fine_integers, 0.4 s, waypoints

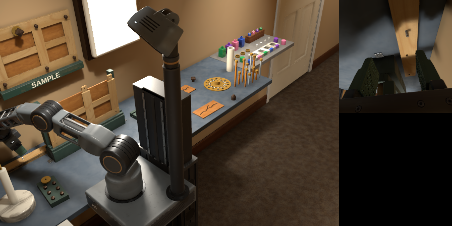R 225 -573 924, -33 0 -94, -1 -100 0, 60. Base. Camera 622 875 1964, -57 -61 -56, -71 71 -5
22539,-57314,92425,-30935,206,5322,5997,0,0,0

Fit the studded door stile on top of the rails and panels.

16835,-59953,90396,-30966,247,5367,5998,-2,0,1
